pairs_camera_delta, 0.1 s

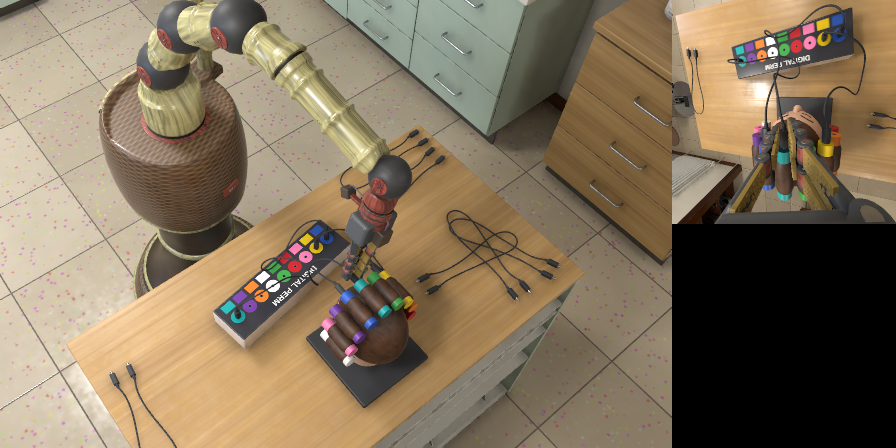R 33 98 1524, -24 67 70, 73 -35 59, 12. Base. Camera 2437, 2 -56 -83

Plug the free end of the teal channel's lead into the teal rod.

position x=+6 y=+6 z=-3 rotation rx=-0.6 ry=+0.3 rz=-0.5 grip=-12 | base forward=+0 left=+0 turn_left=+0.0
